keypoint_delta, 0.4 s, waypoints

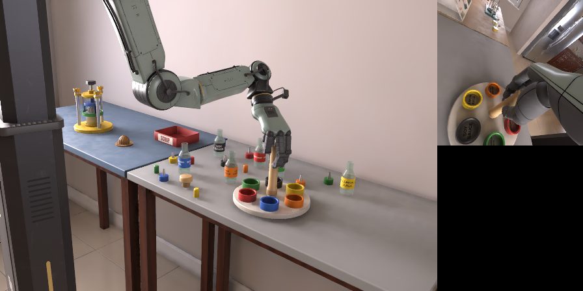R 180 428 1143, 0 100 -2, 32 -2 -95, 18, tips 19 39 148, 32 73 150, 8 78 150, -13 52 68. Base. Camera 561, 1 32 95, 100 -4 0

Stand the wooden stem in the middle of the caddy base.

R499498494478500501518502513t500495500i499505500m500503500r500500501 B500500500
